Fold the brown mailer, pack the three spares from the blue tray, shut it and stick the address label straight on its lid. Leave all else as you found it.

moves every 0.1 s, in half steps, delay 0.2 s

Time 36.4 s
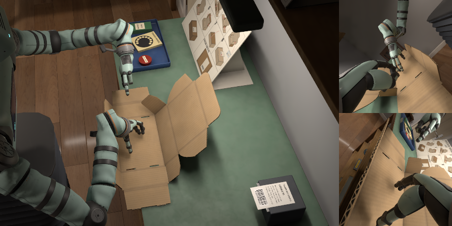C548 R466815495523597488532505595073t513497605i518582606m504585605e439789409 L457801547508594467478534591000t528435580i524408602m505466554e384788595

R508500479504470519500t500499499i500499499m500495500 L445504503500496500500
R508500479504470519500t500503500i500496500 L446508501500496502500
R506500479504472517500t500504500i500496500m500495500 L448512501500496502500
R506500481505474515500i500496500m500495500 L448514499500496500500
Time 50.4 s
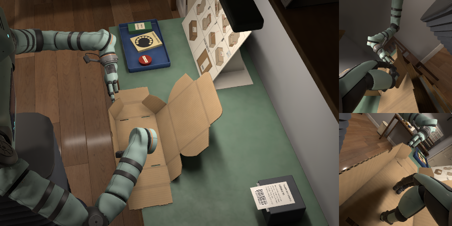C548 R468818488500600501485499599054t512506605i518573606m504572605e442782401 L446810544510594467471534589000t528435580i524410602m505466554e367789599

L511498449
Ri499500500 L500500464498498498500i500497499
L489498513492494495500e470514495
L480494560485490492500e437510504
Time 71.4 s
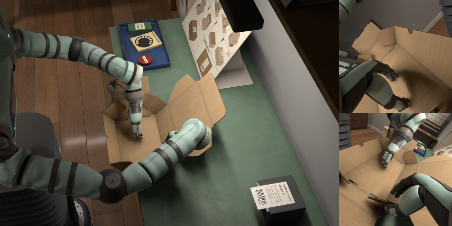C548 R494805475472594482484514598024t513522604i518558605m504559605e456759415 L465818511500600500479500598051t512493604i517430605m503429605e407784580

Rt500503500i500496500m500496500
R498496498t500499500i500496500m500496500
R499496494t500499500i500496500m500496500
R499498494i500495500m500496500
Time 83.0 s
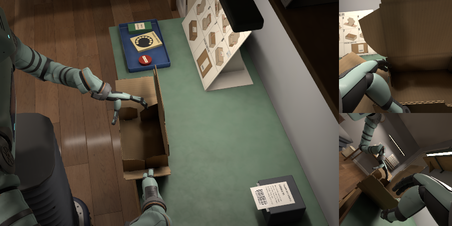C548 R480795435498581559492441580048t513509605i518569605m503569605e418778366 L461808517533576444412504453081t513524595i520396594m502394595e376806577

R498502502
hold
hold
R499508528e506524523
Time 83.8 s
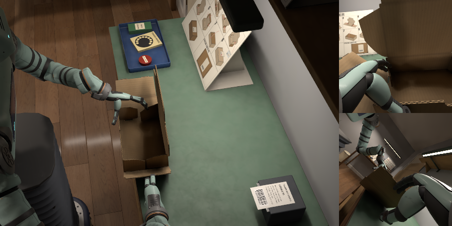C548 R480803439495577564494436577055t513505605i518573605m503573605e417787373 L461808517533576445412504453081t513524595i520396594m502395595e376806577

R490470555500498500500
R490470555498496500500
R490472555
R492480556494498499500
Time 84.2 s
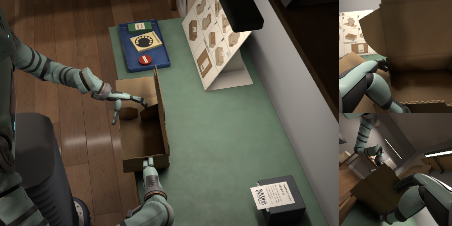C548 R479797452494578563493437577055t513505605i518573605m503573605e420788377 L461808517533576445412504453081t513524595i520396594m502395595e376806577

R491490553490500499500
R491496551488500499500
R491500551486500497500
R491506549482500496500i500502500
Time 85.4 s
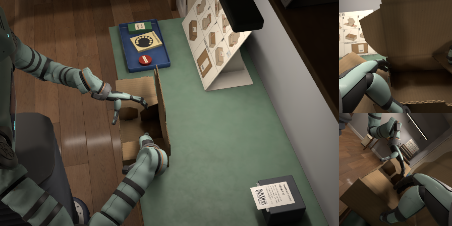C548 R475805476498597525489474596057t512505605i518575606m503574605e435782388 L461808517533576445412504453081t513524595i520396594m502394595e376806577

R500512498488500499500t501507500i500497500m500497500
R500506498490500499500t501507500i500496500m500497500
R500506498490500499500t500506500i500496500m500496500
R500506498490500499500t500505500i500495500m500496500
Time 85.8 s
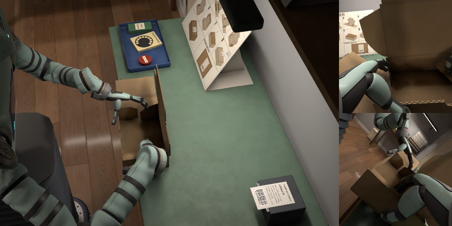C548 R476811474498599515489485598051t513509605i518573605m503572605e437781389 L461808517533576445412504453081t513524595i520397594m502394595e376806577

R500506498490500499500t500505499i500495500m500495500
R500504498490500499500t500504499i500495500m500495500
R500504498492498499500t500504499i500495499m500495500
R502504498492498497500t500504500i500495500m500496500
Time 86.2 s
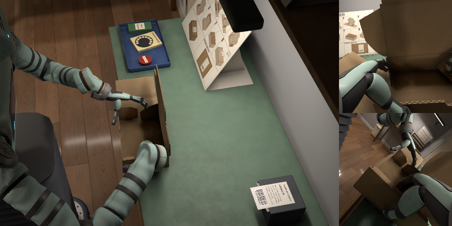C548 R476812474499600508489492599039t513516604i518568605m503568605e438779390 L461808517533576445412504453081t513524595i520397594m502394595e376806577

R502504498490500497500i500496500m500496500
R500504498490500499500t500503500i500496500m500496500
R500504498490500499500t500503500i500496500m500496500
R500504498490500499500t500503500i500496500m500496500
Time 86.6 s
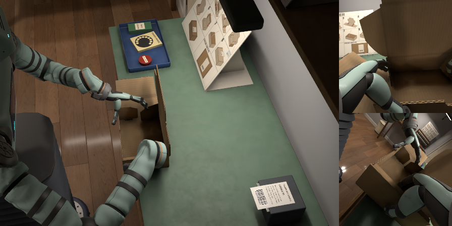C548 R476814473500600501488499599031t513520604i518564605m504564605e440778391 L461808517533576445412504453081t514524595i520397594m502394595e376806577

R500504498492500499500t500503500
R500504498492500499500t500504499i500496499m500496500
R500502498492500499500t500505499i500495499m500496500
R500500500494500499500t500505499i500495499m500496500
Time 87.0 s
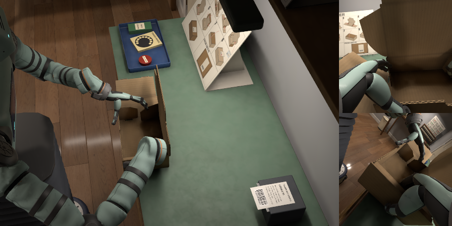C548 R476815473501600494488506599024t513523604i518560605m504560605e442776392 L461808517533576445412504453081t514524595i520397594m502394595e376806577

Rt500506499i500495499m500496499
Rt500507498i500495499m500496499
Rt500508498i500495499
Rt500509497i500495499m500496499
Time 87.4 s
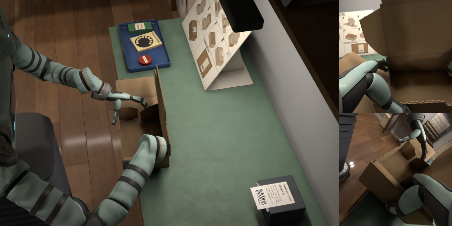C548 R477815472501600491488509599017t513526603i518556604m504556605e443775393 L461808517533576445412504453081t513524595i520397594m502394595e376806577

Rt501510497i500495499
Rt501512497i500495499m500496499
Rt501513496i499495499
Rt501513496i499495499m500497500
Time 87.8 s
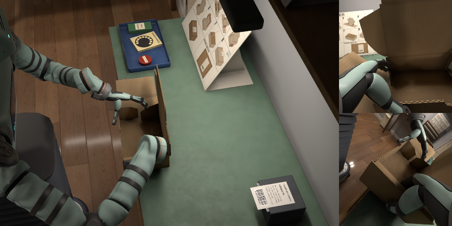C548 R477815472501600491488509599012t513528603i518552604m504553604e443775393 L461808517533576445412504453081t513524595i520397594m502394595e376806577

Rt501513495i500494498m500496499
Rt502512496i500493498m500495499 Lt500499501
Rt502513495i500492498
R496498502502500498500t502515494i499491497m500495498
R496500500507500489500t502517493i499490496m500494498 Li498501501
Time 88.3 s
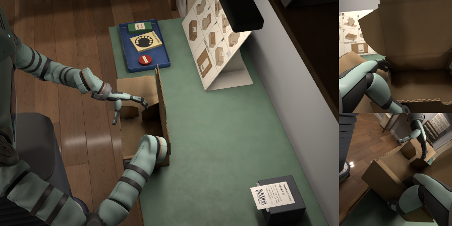C548 R477815472501600491488509599005t513532602i518550604m503551604e443775393 L461809517533576445412504453081t513522596i520397594m502394595e376806577

R494502497514500477500t502516494i500491497 Lm502503502
R494504495517500474500t502514495i500493498m500495499 Lt500499501
R494506495519500474500t502512496i500494498m501496499 Lm502502501
R492508495519500472500t502511496 Lt500501499
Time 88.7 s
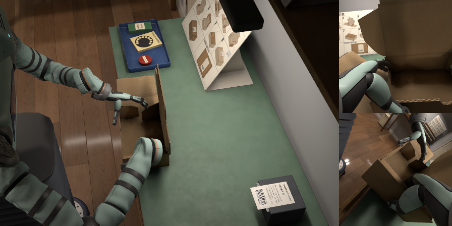C548 R477815472510599497489504599004t513533603i517549604m503550604e439778390 L461809517533576445412504453081t513522596i520397595m502394595e375806577

R494508495517500472500t502510497i500494498 Lt500506497i498497499m502500500
R494510497513500475500t502509497i500495498e457538488 Lt500505497i497497498
R496510498507500487500t502508497
R498506498502500496500 Li496498498m503501500
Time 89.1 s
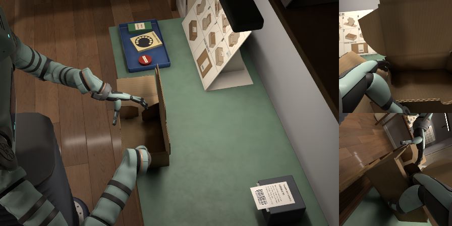C548 R476816472530595510488493599005t512533603i517550604m504551605e430785384 L461809517533576445412504453081t513523596i520397595m502394595e375806577

Rt503508497
R500498500500500500500 Li496498499m503502501
Li495498499m504502502
Lm504503502
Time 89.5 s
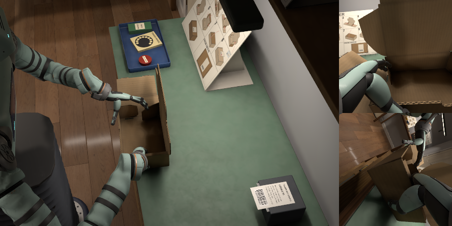C548 R476817472536592513488491599005t512533603i518550604m504551605e427788383 L461809517533576445412504453081t513526594i520395594m502393594e376806577

hold
Lm505504502
Li494498498
R498504498500500496500
R498508496503500492500 Lm506505502
R498514496503502490500 Li493498498
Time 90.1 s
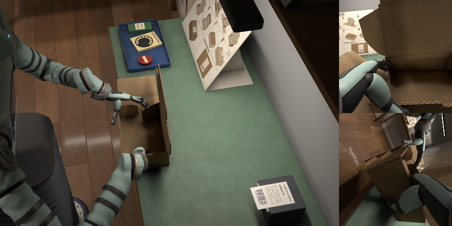C548 R476816472536592513488491599005t513533603i518550604m504551605e427788383 L461809517533577445412504453081t513527594i519395594m502393594e376806577

R498518496501502488500t504507498i500495499m500495497
R498518496501500490500t502508498m500496498 Lm507506502
Li492499498
hold
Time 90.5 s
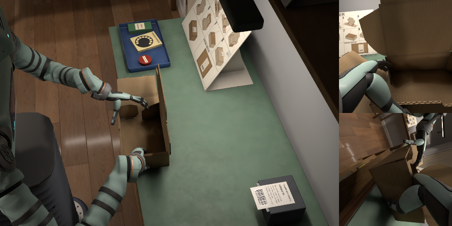C548 R476817472542590515488490599005t512533603i518550604m504550605e424790383 L461809517533576445412504453081t513527594i519395594m502393594e376806577

Lm507507503
Li491498498
Li491498497m508507503
R501514494
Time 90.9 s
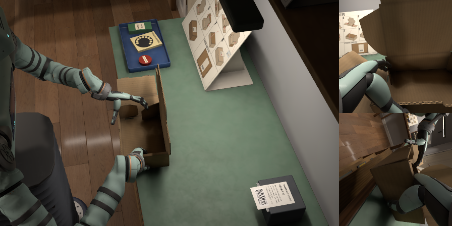C548 R476817472543589514489490599005t512532603i518549604m504550605e424790383 L461809517533576445412504453081t513527594i519396594m502393594e376806577

R501516494502498496500 Li490497497
R501518494503498494500 Lm509507503
R499520494503498492500 Lt500500499m509508503
R499522494503498492500
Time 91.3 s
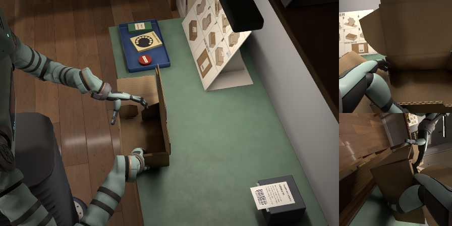C548 R476817472543589514489490599005t512532603i518549604m504550605e424790383 L461809517533577445412504453081t513526594i519396594m502393594e376806577

Li489497497m510508504
R499524494 Lt500499501m510509504
hold
Li488497496
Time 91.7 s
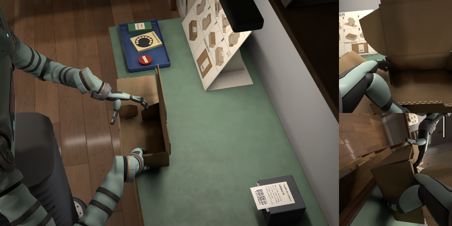C548 R476817472545588514489490599005t512532603i518549604m504550605e423791383 L461809517533577445412504453081t513527592i519396594m502393594e376806577

Li488496496
Lm511509504
Li487496496m511510504
Li487496495
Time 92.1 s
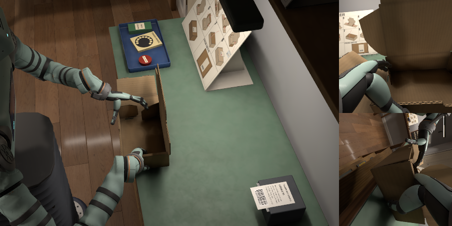C548 R476818472544589514489490599005t512531603i518549604m504550605e423791383 L461809517533577445412504453081t513527593i519396595m502394595e376806577

R501520494 L498484500500502500500
R501516494 L494462501502506500500m512510503
R501512494 L496456498506512501500i486495494m512510503
R500508496 L499464494510520501500i489496497m510509504
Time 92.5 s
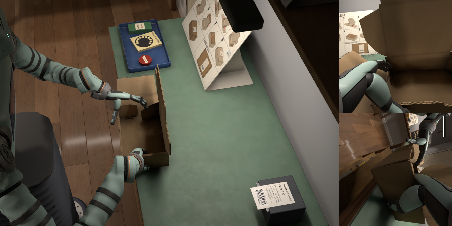C548 R476818472544589514489490599005t512532603i518549604m504550605e423791383 L461808517533577445412504453081t513526594i519397595m502394595e376806577

R500506498 L501474490514528501500t500496503i496498499m505503502
Rt502510496i499494498m500495499 L501478486516532500500t500497502i498500500m503502501
L502480484518534500500t500493504i498504502m503503502
L504482484518534502500t500491504i501507503m500503501
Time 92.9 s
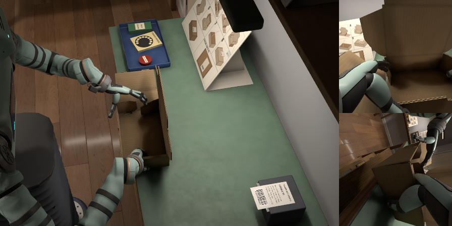C548 R476817472546588515488489599005t512532604i518549604m504550604e422791382 L460801517524582448406506467081t513526594i519397596m501395595e383801581

L504482484518532502500
L504482484518532502500t500493503i500505502m500503501
L503482486518532502500t500505498i500498500m500501502
L504482484518532502500t500503500i500499502m500503504
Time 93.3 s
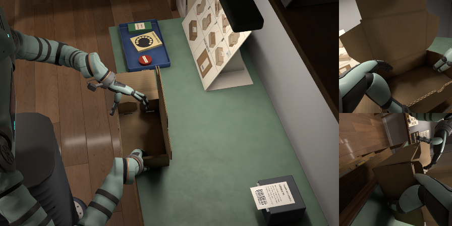C548 R476818472547587515488489599005t512532603i517549604m504549605e422791382 L460797513511589455401509492081t513517599i518403598m504399597e392793585

L504482484518532502500t500502500i500505504m500508506
L502482484518532502500t500498501i500505503m500504503
L502482484518532502500t500497501i500505503m500505503
L501482486518532500500t500497502i500504502m500504502
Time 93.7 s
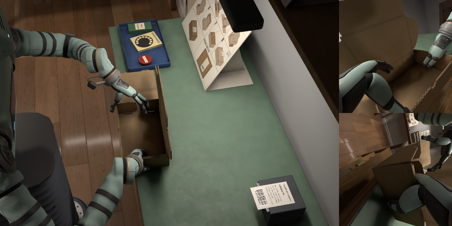C548 R476818472547587515488489599005t512532603i517549604m504549605e422791382 L461794510500594467402507518081t513518599i518403600m504403601e401784587

L500482502514530497500t500492504i500506503m500505503
L498482524507530493500m500505502
L493480552495528487500t500496502m500504501
L490478575488528483500i500501500m500501500
